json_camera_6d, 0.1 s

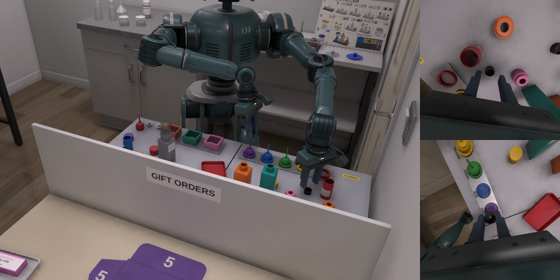R 144 -27 1288, 15 88 45, -54 46 -71, 23. L 311 131 1169, -3 83 56, -89 23 -39, 38. Base. Camera 795, 3 -83 -56
{"right": {"position": [0.144, -0.027, 1.288], "rotation": [0.827, 0.138, -0.545, -0.542, 0.455, -0.706], "gripper": 0.023}, "left": {"position": [0.311, 0.131, 1.169], "rotation": [0.455, 0.507, -0.732, -0.890, 0.235, -0.391], "gripper": 0.038}, "base": [0.000, 0.000, 0.000]}

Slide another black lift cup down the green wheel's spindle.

{"right": {"position": [0.143, -0.025, 1.289], "rotation": [0.827, 0.138, -0.545, -0.542, 0.455, -0.707], "gripper": 0.015}, "left": {"position": [0.311, 0.135, 1.171], "rotation": [0.455, 0.507, -0.732, -0.890, 0.235, -0.391], "gripper": 0.038}, "base": [0.000, 0.000, 0.000]}
